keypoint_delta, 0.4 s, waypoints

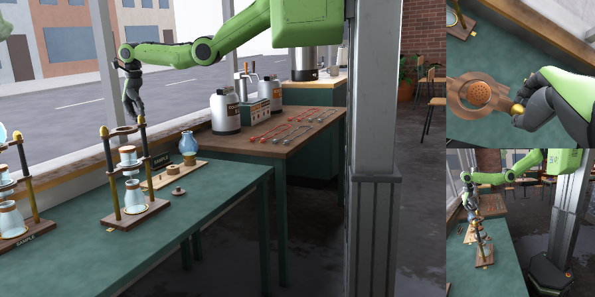R -318 244 1338, 40 84 -36, -61 54 58, 21, tips 15 29 124, 24 64 125, 6 66 125, -10 41 63. Base. Camera 595, -2 28 96, 100 7 0

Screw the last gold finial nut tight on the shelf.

R559503523365506457420491453t502505499i500498500m500496499r500500500 B500500500
